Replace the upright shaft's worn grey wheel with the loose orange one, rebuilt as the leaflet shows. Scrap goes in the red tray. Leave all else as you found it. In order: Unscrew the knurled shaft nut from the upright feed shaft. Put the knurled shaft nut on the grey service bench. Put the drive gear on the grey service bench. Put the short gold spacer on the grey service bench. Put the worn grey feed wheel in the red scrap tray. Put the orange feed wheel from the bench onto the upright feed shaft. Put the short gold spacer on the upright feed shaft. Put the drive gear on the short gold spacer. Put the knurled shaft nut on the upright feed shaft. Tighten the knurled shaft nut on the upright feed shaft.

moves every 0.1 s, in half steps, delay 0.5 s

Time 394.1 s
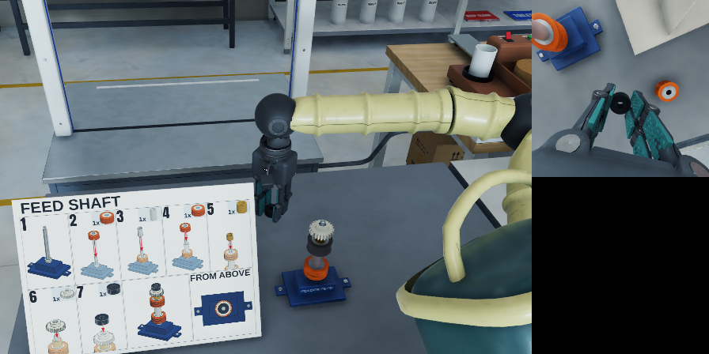C537 R508683466500600500417501555028e627618459

R501522497
R502512499
R500504500
hold
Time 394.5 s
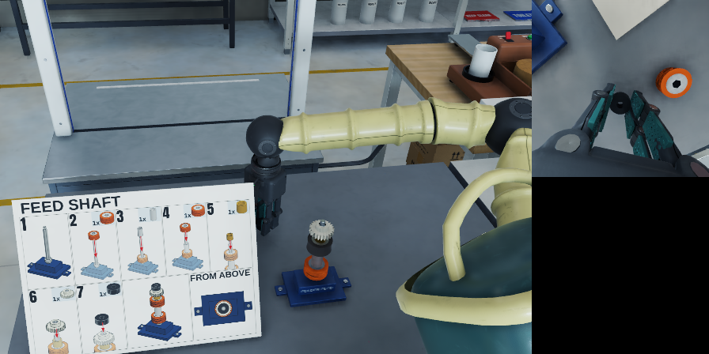C537 R505699470500600500424500565028e624623462

hold
R499500498500502500518
hold
hold
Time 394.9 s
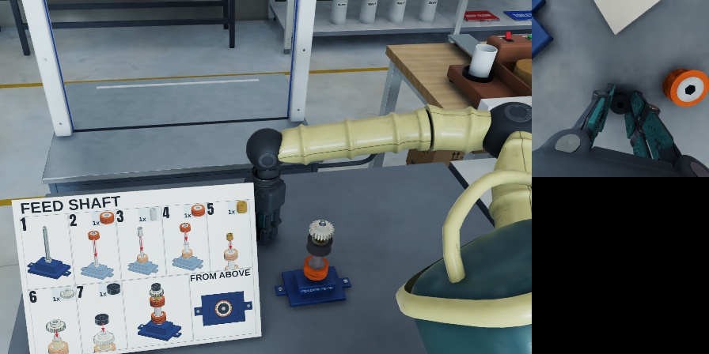C537 R506704470500600500424500565028e624625462

hold
hold
hold
hold
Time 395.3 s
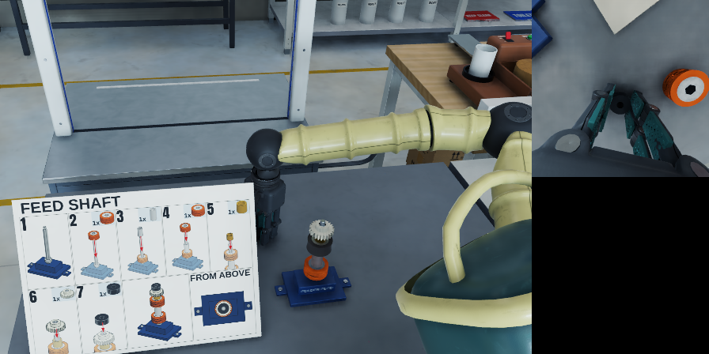C537 R506704470500600500424500566028e624625462

hold
hold
hold
R500484500
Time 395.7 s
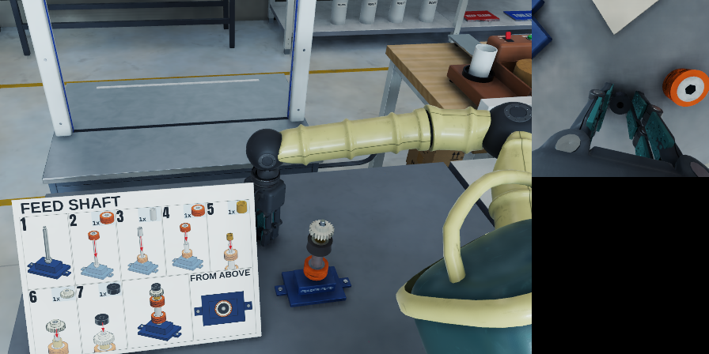C537 R505704470500600500425500566045e624625462

R502464499
R504438492500502500500e509480492
R509420484500510500500e514474488
R517418475500532500500e521468484
R523426466500552500500e524466482
R527432458499562498500e530466480
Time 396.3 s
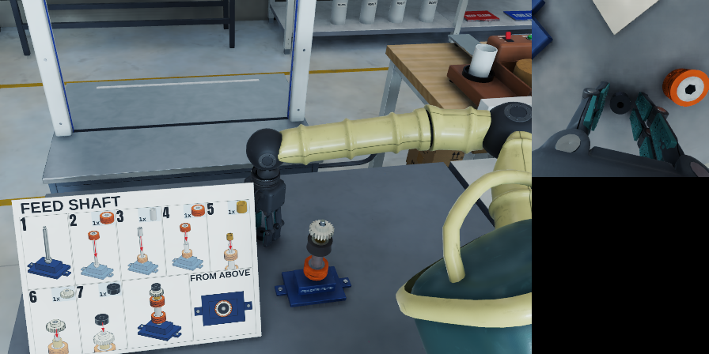C537 R506703470500600500425500566047e624624462

R531436456499566498500e532468479
R531436453499566498500e533468478
R533436452499566498500e532468476
R533436452499564498500e529468476
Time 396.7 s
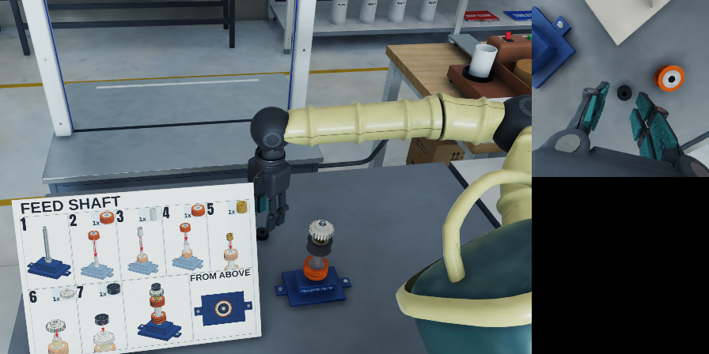C537 R508687467499600500432499574047e628619459

R531436453500564500500e531470475
R532436455498566501500
R533438452497566499500
R534440451497566499500
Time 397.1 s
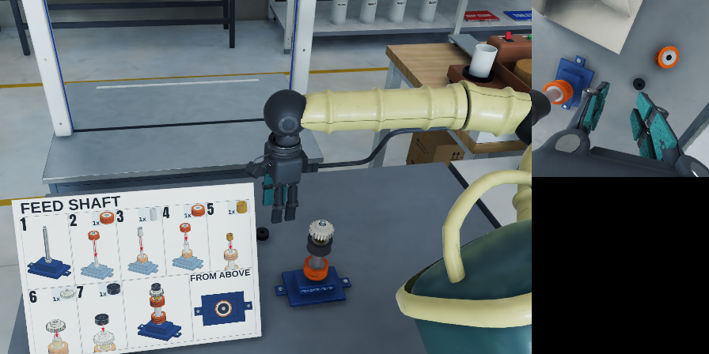C537 R515671456500600501480499598047e637610453

R535446448499564498500e532474472
R535460448499562498500e529482476
R533478452499556498500
R524502465497538499500
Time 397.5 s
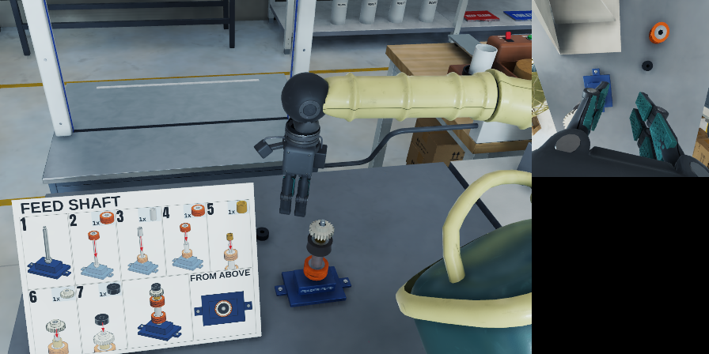C537 R522657446499600501528500596047e644603447

R514524478499520498500
R506542491
R501552497
R499546498
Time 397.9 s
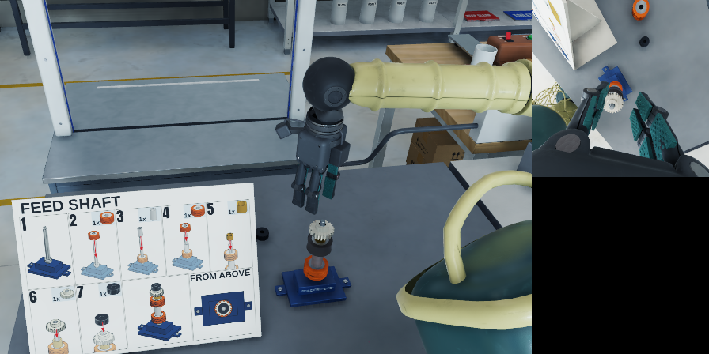C537 R530647436500600501569500573046e651598441

R499532498e502516511
R499516498
hold
hold
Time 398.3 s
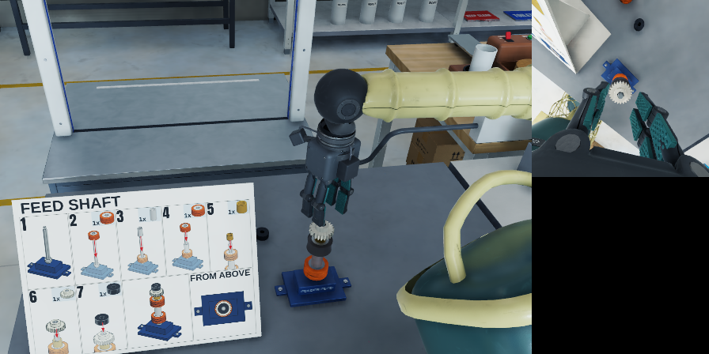C537 R533652432500600501578499563046e653599441

hold
R500498500498500501468
hold
hold
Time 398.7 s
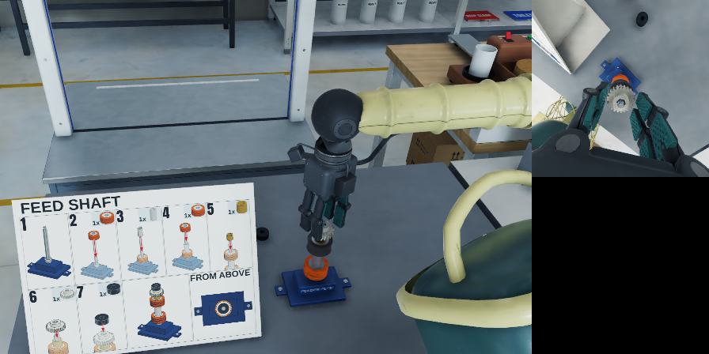C537 R533659432501600500578499563047e652602443

hold
hold
R499500498
hold
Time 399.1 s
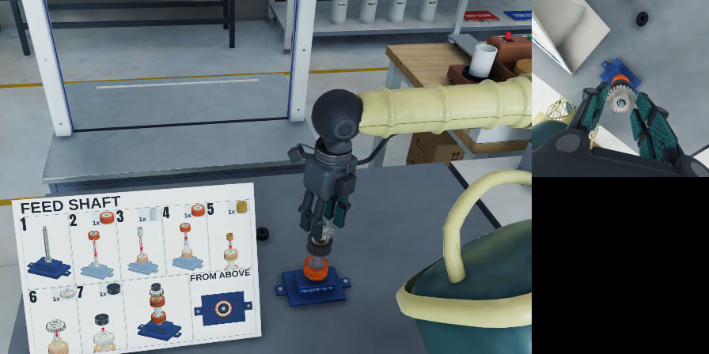C537 R533659432500600500578500563046e653602443

hold
R499484498
R499466498
R497444499
R498434504
R497450514502500499500e497488495
